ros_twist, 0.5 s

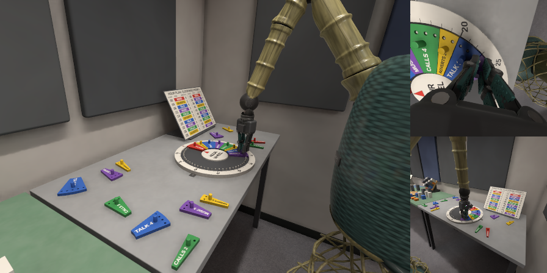R 530 -291 36, 0 1 -100, -93 37 1, 11. Camera 353 644 417, 36 -87 -33, -92 -40 5

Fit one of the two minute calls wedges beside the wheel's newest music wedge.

twist: {linear: {x: 0.001, y: -0.001, z: 0.003}, angular: {x: 0.00, y: 0.00, z: 0.00}}
gripper: {position: 0.026}
